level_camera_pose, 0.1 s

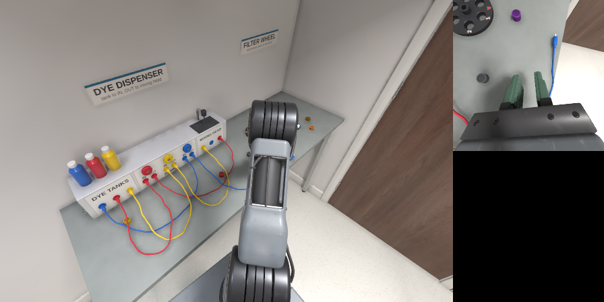R 201 665 658, 40 73 55, 88 -16 -44, 24. Base. Camera 747, 0 70 72, 100 0 0
R550666415540573555588484456024 B500500500

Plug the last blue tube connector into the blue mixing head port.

R562668415551562559581488442024
